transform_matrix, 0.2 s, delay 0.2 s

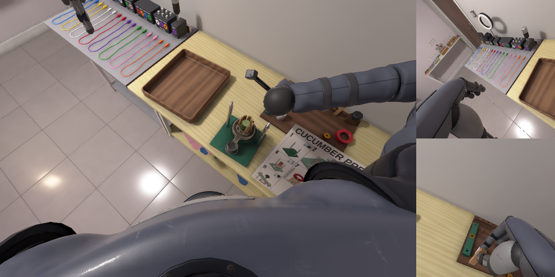R 440 -322 237, 27 -4 -96, 52 -83 18, 0, tips 16 38 124, 16 55 126, 7 44 66, -10 42 58, -22 41 53. L 560 170 524, 0 0 -100, -97 -26 0, 96, tips 15 12 123, 21 -106 124, 4 -106 125, -13 -107 122, -28 -104 102. Base. Head -12 66. Camera 108 -12 753, 40 -8 -91, -21 -98 0
right matrix: 0.810 0.523 0.265 0.440 0.551 -0.834 -0.038 -0.322 0.202 0.177 -0.963 0.237; gripper: 0.000; thumb: 0.016 0.038 0.124; index: 0.016 0.055 0.126; middle: 0.007 0.044 0.066; ring: -0.010 0.042 0.058; little: -0.022 0.041 0.053
left matrix: 0.260 -0.966 0.005 0.560 -0.966 -0.260 0.000 0.170 0.001 -0.005 -1.000 0.524; gripper: 0.096; thumb: 0.015 0.012 0.123; index: 0.021 -0.106 0.124; middle: 0.004 -0.106 0.125; ring: -0.013 -0.107 0.122; little: -0.028 -0.104 0.102
base: 0.000 0.000 0.000
head: -0.210 1.153

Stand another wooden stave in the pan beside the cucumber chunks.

right matrix: 0.787 0.570 0.237 0.401 0.584 -0.811 0.012 -0.233 0.199 0.129 -0.971 0.228; thumb: 0.017 0.043 0.122; index: 0.018 0.049 0.124; middle: 0.007 0.045 0.063; ring: -0.010 0.043 0.056; little: -0.021 0.042 0.052
left matrix: 0.260 -0.966 0.005 0.560 -0.966 -0.260 -0.001 0.170 0.002 -0.005 -1.000 0.524
